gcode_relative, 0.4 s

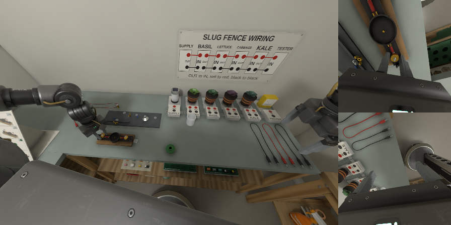R 428 -354 271, 0 0 -100, -100 -7 0, 110. L 352 470 46, 0 0 -100, -91 42 0, 27. Base. Camera 126 19 615, 64 16 -75, 24 -97 0

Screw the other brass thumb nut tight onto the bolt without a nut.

T2 G91 G1 X-0.2 Y0.1 Z7.8 A0.0 B0.0 C18.6 S26.8
